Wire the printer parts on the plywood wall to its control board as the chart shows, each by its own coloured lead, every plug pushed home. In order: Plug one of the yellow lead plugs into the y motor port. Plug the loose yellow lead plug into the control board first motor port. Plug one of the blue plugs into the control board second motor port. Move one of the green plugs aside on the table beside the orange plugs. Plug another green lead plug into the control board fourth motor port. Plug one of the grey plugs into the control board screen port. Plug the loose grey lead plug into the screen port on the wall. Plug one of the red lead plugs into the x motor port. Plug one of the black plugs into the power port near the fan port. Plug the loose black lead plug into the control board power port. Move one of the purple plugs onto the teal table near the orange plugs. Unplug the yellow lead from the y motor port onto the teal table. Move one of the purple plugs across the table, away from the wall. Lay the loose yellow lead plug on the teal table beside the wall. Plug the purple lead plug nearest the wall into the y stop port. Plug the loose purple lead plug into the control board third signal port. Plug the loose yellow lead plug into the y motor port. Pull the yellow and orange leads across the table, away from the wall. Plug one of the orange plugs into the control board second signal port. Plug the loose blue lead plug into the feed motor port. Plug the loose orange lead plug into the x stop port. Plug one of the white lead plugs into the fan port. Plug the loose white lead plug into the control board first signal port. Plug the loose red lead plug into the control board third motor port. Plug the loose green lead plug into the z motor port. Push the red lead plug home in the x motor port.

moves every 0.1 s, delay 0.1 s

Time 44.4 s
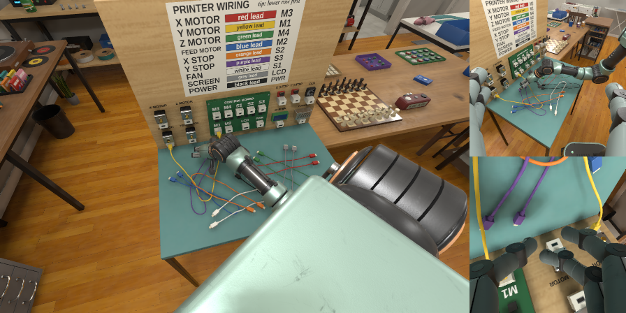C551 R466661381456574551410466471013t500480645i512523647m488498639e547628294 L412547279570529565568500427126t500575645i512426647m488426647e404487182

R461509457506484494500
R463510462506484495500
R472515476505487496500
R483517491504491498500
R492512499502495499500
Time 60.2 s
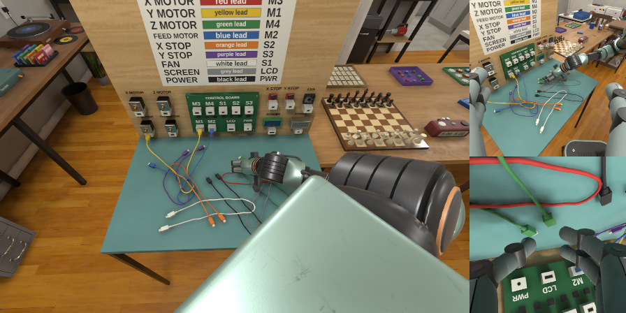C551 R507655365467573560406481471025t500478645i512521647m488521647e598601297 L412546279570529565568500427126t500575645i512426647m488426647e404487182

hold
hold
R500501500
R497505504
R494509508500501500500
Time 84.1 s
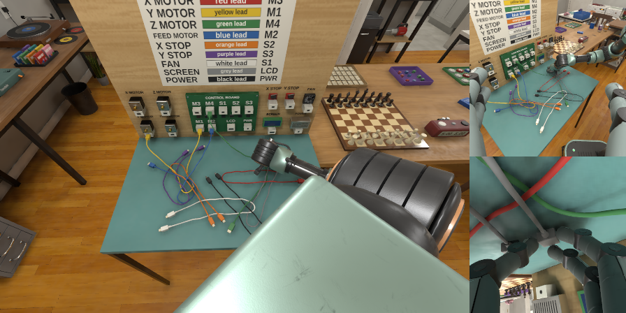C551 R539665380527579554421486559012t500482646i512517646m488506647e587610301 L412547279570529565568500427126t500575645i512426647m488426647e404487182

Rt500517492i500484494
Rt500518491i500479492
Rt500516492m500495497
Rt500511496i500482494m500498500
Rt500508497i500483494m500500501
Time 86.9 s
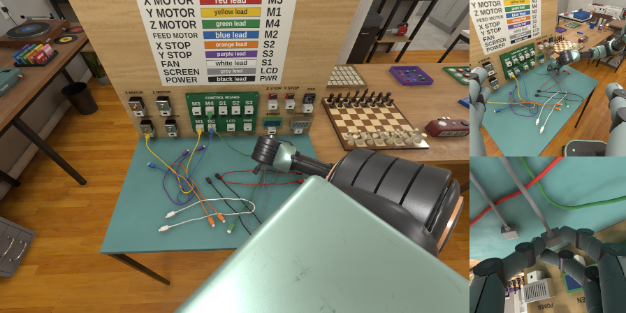C551 R530652374516579560413482547003t500489645i512520648m488498640e591606303 L412547279570529565568500427126t500575645i512426647m488426647e404487182

R458479534502484505500
R464485545502486504500
R465494542502488503500
R463502532502489503500
R467507517501493502500
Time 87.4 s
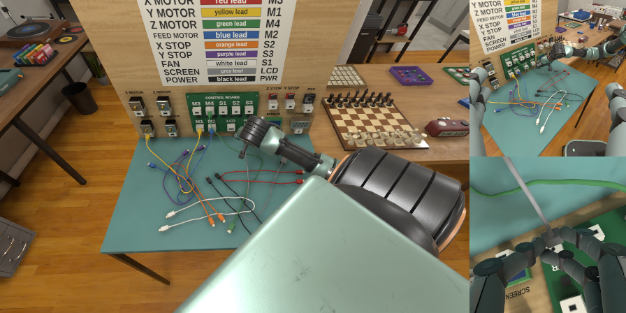C551 R510645391496577564406475524003t500489645i512520648m488498640e579611310 L412547279570529565568500427126t500575645i512426647m488426647e404487182

R475508504501497501500
R485506499
hold
hold
hold
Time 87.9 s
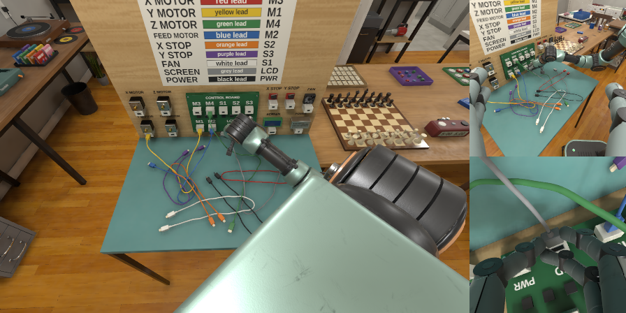C551 R499648396490576564405473517003t500489645i512520648m488498640e564620308 L412547279570529565568500427126t500575645i512426647m488426647e404487182

hold
hold
hold
hold
R501498502
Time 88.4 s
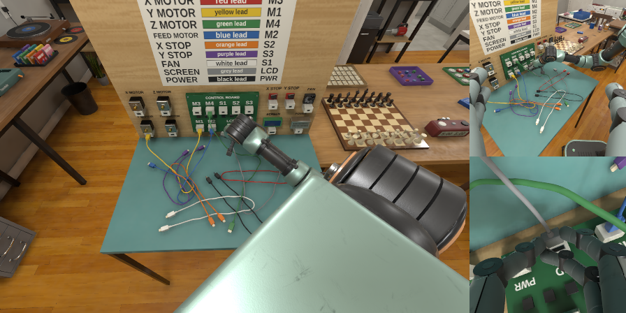C551 R499648395490576564405473517003t500489645i512520648m488498640e565619308 L412547279570529565568500427126t500575645i512426647m488426647e404487182

R500497505500500501500
R500497507501501501500
R500498507
R500498506
R500498505
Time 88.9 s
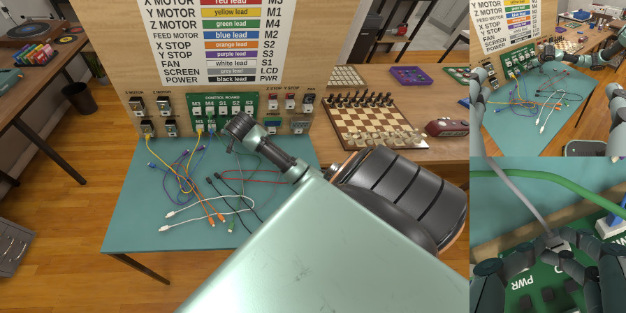C551 R499647399490576565406472518003t500489645i512520648m488498640e564619309 L412547279570529565568500427126t500575645i512426647m488426647e404487182

R500499504
R501499504
R501499505
R500500507
R500500508
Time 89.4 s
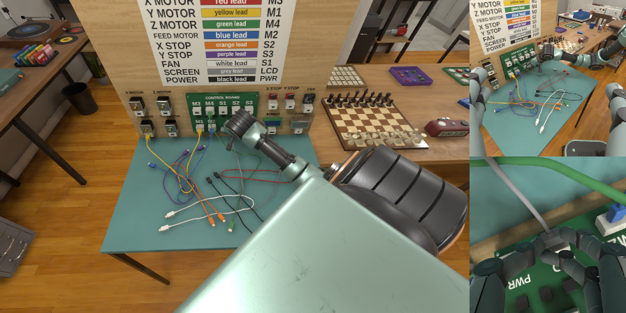C551 R499647401490576565406472518003t500489645i512520648m488498640e563619311 L412547279570529565568500427126t500575645i512426647m488426647e404488182

R500500509
R501501510
R501501511
hold
hold
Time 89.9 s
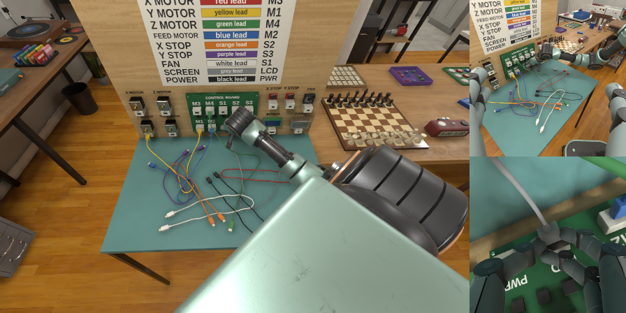C551 R499648404490576564406472518002t500489645i512520647m488498639e562618312 L411547279570529565568500427126t500575645i512426647m488426647e404487182

R501499499
R501499496
hold
R501499497
hold
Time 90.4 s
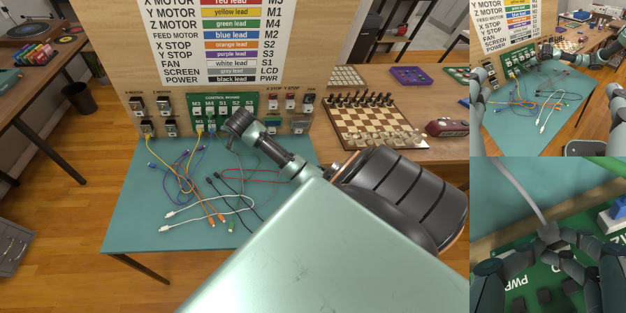C551 R499648402490576565406472518003t500489645i512520648m488498640e562618311 L412547279570529565568500427126t500575645i512426647m488426647e404487181

hold
hold
hold
R500499495
R501499490
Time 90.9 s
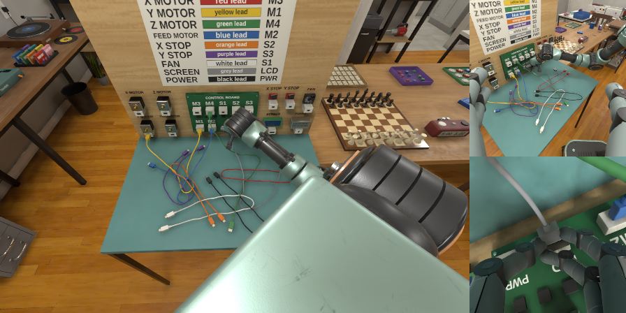C551 R499647402490576565406472518003t500489645i512520648m488498640e562618311 L412547279570529565568500427126t500575645i512426647m488426647e404487182

R501499487
R501499487
R501500487
R501501490499500500500
R501500494
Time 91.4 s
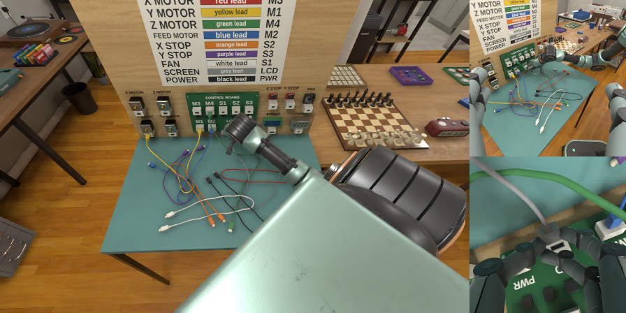C551 R499648396490576565406472518003t500489645i512520648m488498640e564619308 L412547279570529565568500427126t500575645i512426647m488426647e404488182

hold
hold
hold
hold
hold
hold
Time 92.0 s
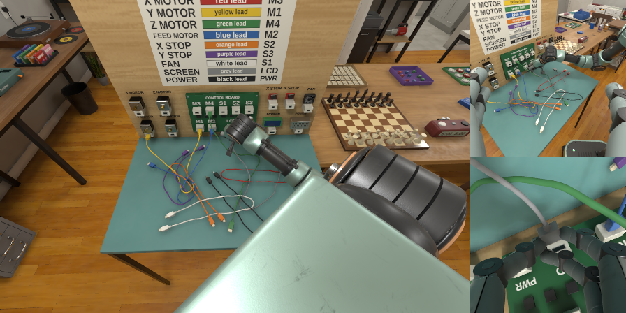C551 R499648395490576564406472518003t500489645i512520648m488498640e565619307 L412547279570529565568500427126t500575645i512426647m488426647e404487182

R505497488501502499500
R512494478501506498500
R528488478501512497500
R542486481501517495500
R544492470501518495500
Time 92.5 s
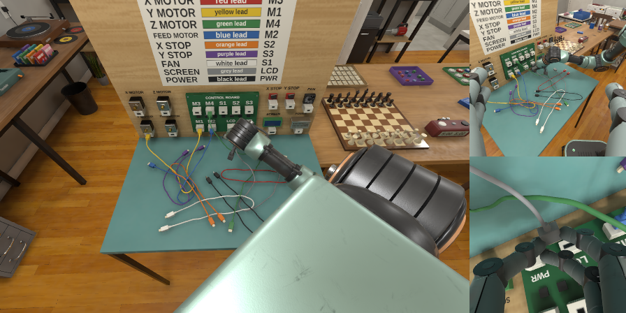C551 R505646389498576565407474526003t500489645i512520648m488498640e569619304 L412547279570529565568500427126t500575645i512426647m488426647e404487182

R539501455501516495500
R533509445501514496500
R527515444500512496500
R521528457500511496500
R517541472500510497500
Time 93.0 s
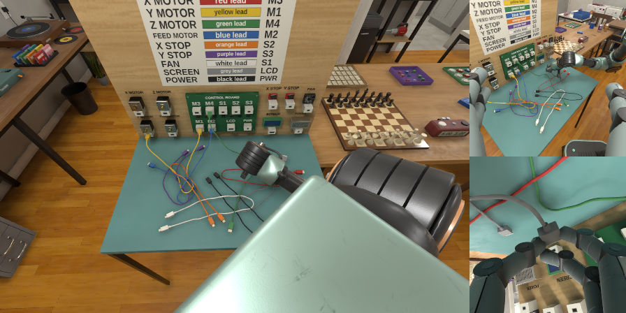C551 R524647367521574564415480550003t500489645i512520648m488498640e578620288 L412547279570529565568500427126t500575645i512426647m488426647e404487182

R510542490500506498500
R505533501
R503519503
hold
hold
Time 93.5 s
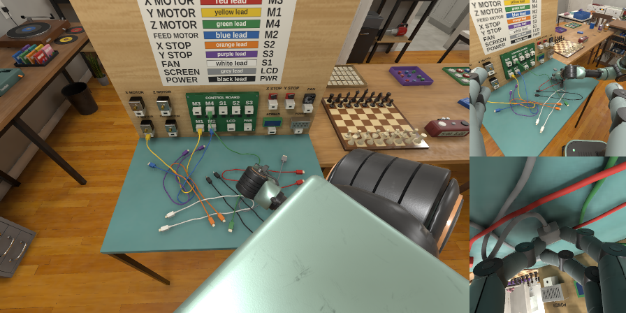C551 R529665361529573562420483557003t500489645i512520648m488498640e573624273 L412547279570529565568500427126t500575645i512426647m488426647e404487182

hold
R501499500
hold
Rt500489500i500505500
Rt500486499i500508500
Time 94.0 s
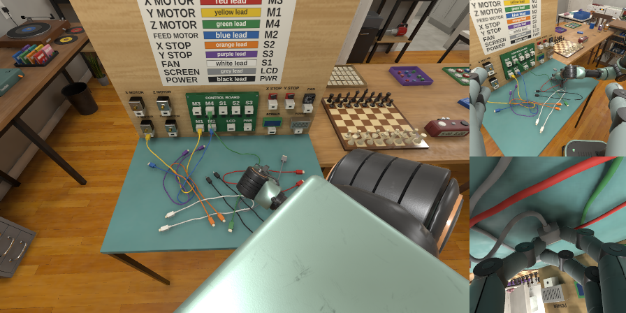C551 R529665361529573562420483557003t500489645i512520648m488498640e573623274 L412547279570529565568500427126t500575645i512426647m488426647e404487182

Rt500488497i500511500
Rt500488499i500507500
Rt500496501i500500499
Rt500499502i500496499
Rt500502502
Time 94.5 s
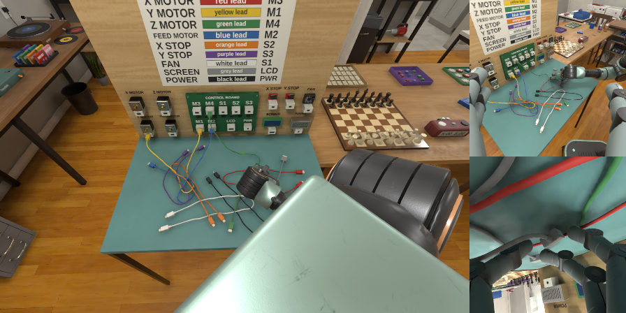C551 R529665361529573562420483557023t500474644i512529647m488498639e573623274 L412547279570529565568500427126t500575645i512426647m488426647e404487182

Rt500502501i500497500
hold
hold
hold
hold
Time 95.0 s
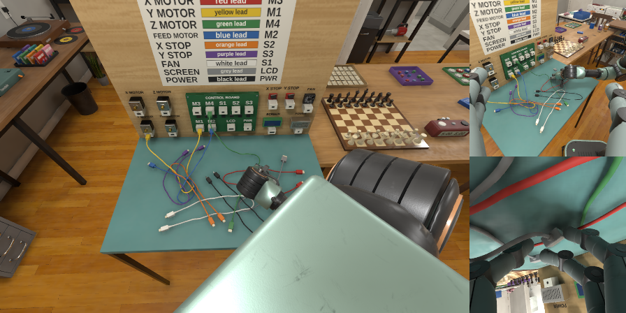C551 R529665361529573562420483557018t500476645i512525647m488498639e573623274 L412547279570529565568500427126t500575645i512426647m488426647e404487182

R498487495
R496475489
R493475482
R492482479500499500500
R494490486
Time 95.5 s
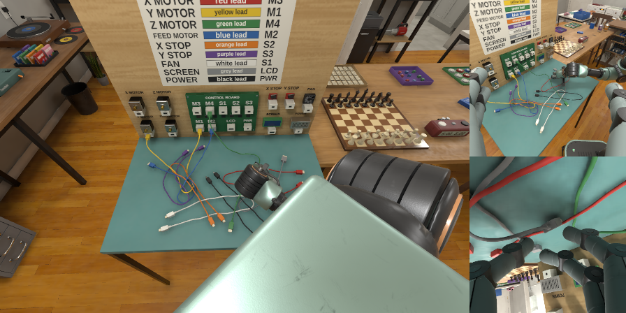C551 R527657357529573562420483557018t500476645i512525647m488498639e571624270 L412547279570529565568500427126t500575645i512426647m488426647e404487182

R498496495
hold
hold
hold
hold
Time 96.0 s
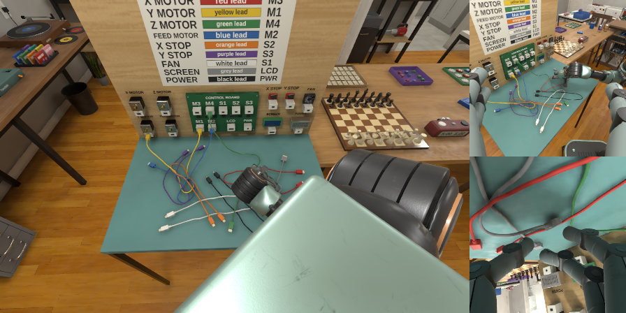C551 R526655353528573562419483557018t500476645i512525647m488498639e568625265 L412547279570529565568500427126t500575645i512426647m488426647e404487182

R501491500498499500500
R502483502496497501500
R502486506493495503500
R503494509490493504500
R505498511488491504500
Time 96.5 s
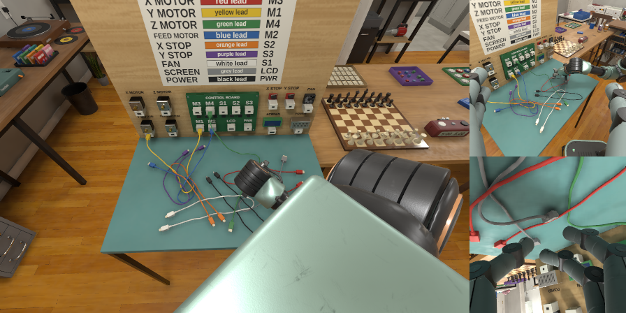C551 R526651355524577559417485554018t500476645i512525647m488498639e575623275 L412547279570529565568500427126t500575645i512426647m488426647e404488182

R505499510488491503500
R505500510487491503500
R504500510487491503500
R504499510486491502500
R503500508486491502500
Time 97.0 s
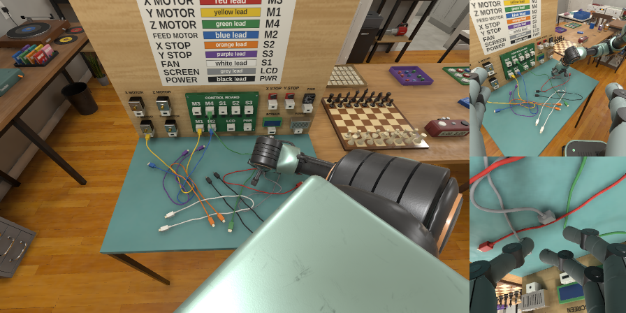C551 R528651360512589544410491543018t500476645i512525647m488498639e596598307 L412547279570529565568500427126t500575645i512426647m488426647e404488182

R502500506487491502500
R501499504488492502500
hold
hold
hold
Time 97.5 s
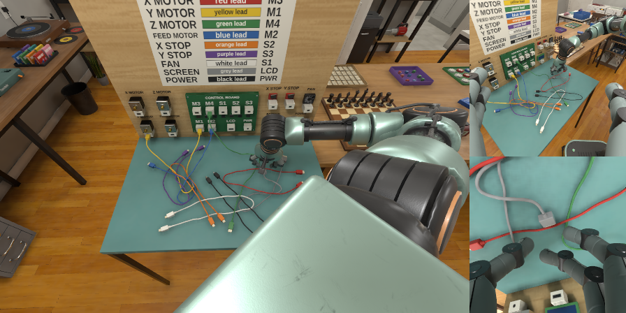C551 R528651363505596526405496532018t500476645i512525647m488498639e599573325 L412547279570529565568500427126t500575645i512426647m488426647e404487182

R501498499
hold
hold
R501506501
R502513503
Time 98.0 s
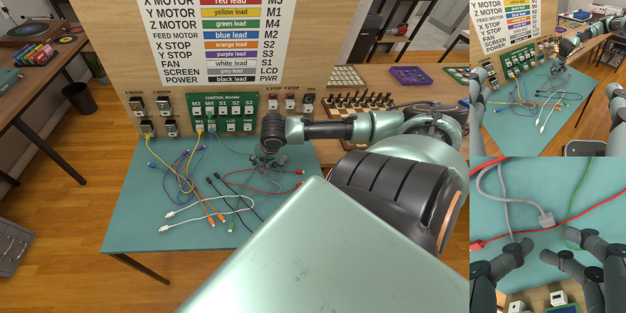C551 R528651362504596526405496532018t500476645i512525647m488498639e599572325 L412547279570529565568500427126t500575645i512426647m488426647e404487182

R503519504501499500500
R503520504
R502519502
R501515500
R500511498
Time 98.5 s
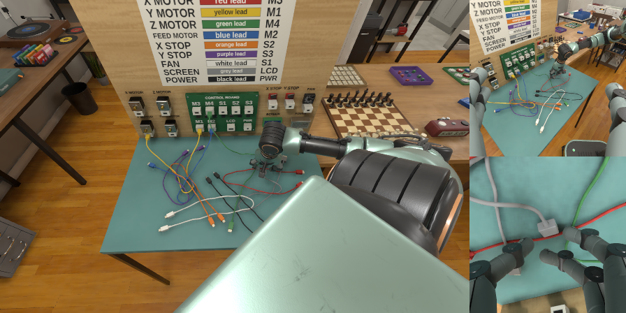C551 R529660365504596527405496530018t500476645i512525647m488498639e597590315 L412547279570529565568500427126t500575645i512426647m488426647e404487182

R500507497
hold
hold
hold
Rt500505500i500494500m500508507
hold
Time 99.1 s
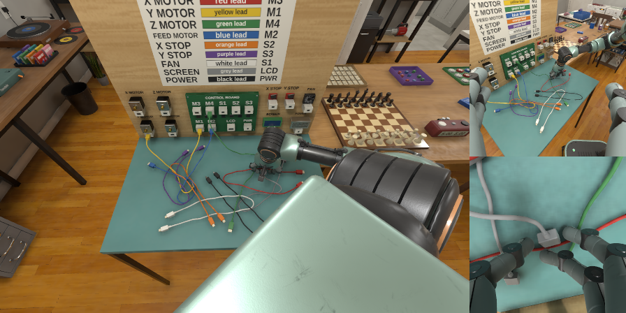C551 R529664364504596527405496531018t500476645i512525647m488498639e596595311 L412547279570529565568500427126t500575645i512426647m488426647e404487182

Rt500505500i500494500m500506506
Rt500505500i500494500m500501502
Rt500505500i500494500
Rt500505500i500494500
R501500499t500505498i500495498m500497499
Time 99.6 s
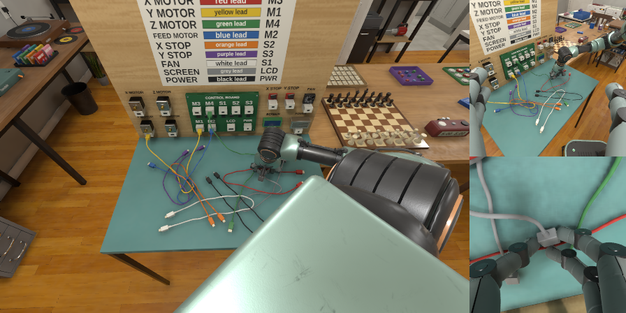C551 R529664364504596527405496530011t500483646i512518647m488504646e596595312 L412547279570529565568500427126t500575645i512426647m488426647e404487182

Rt500517492i500486494m500488494
Rt500526486i500479490m500481489
Rt500525486i500477489
Rt500519491i500477491m500491496
Rt500511496i500480493m500498500
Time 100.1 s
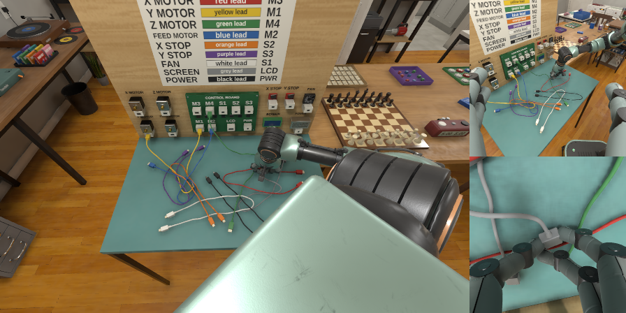C551 R529664364504596527405496531001t500488643i512519647m488494641e596595311 L412547279570529565568500427126t500575645i512426647m488426647e404487182

Rt500508497i500483494m500500501
hold
hold
hold
Rt500513497i500484496m500504498
Rt500519492i500480492
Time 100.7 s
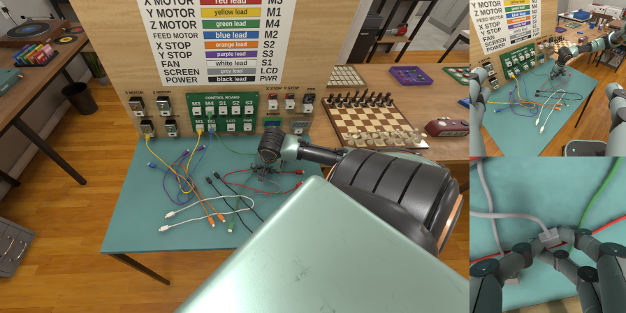C551 R529664364504596527405496531003t500487644i512518647m488495642e596595311 L412547279570529565568500427126t500575645i512426647m488426647e404487182

Rm500503498
Ri500477490m500500498
hold
Rt500515493
hold
hold
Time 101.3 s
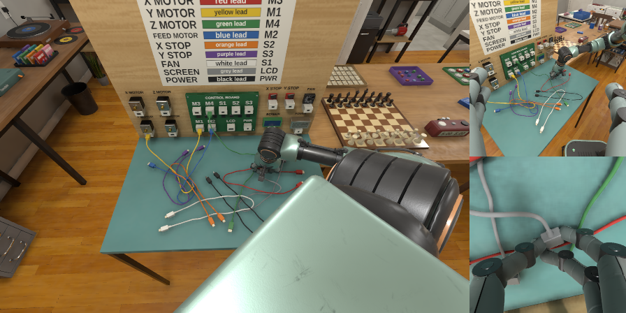C551 R529664364504596527405496531003t500490644i512520648m488498640e596595312 L412547279570529565568500427126t500575645i512426647m488426647e404487182

hold
Rt500497501i500495498m500507506
hold
Rm500506506
Rt500505498i500494498m500502501
Rt500518492i500486495m500492496
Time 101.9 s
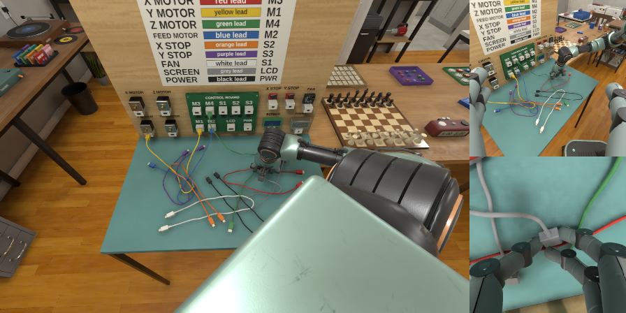C551 R529664364504596527405496531009t500485646i512519647m488503645e596595311 L412547279570529565568500427126t500575645i512426647m488426647e404487182

Rt500528484i500477490m500484490
Rt500523488i500479492m500487493
Rt500520490i500477491m500493497
Rt500518491i500475490m500501498
hold
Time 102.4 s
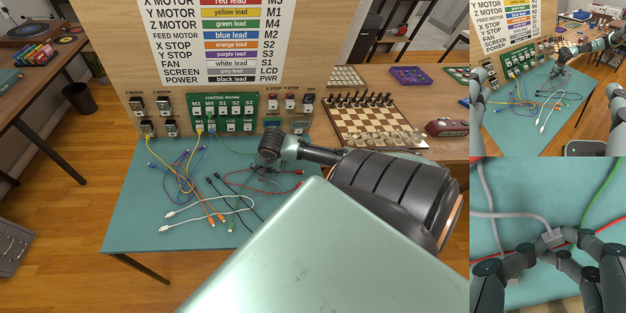C551 R529664364504596527405496531001t500491644i512521648m488497641e596595311 L412547279570529565568500427126t500575645i512426647m488426647e404487182

hold
hold
hold
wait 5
R499487494501500501500
R496473491503499501500
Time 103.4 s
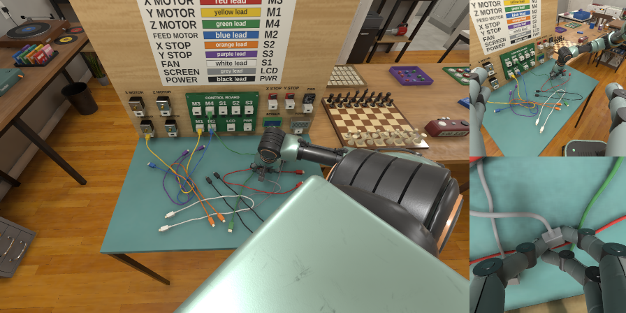C551 R529664364504596527405495531002t500491643i512522648m488499640e596595311 L412547279570529565568500427126t500575645i512426647m488426647e404487182

R487464506508498502500
R479462527513497504500
R474461541516497505500
R473463545516497505500
R471469546516497506500
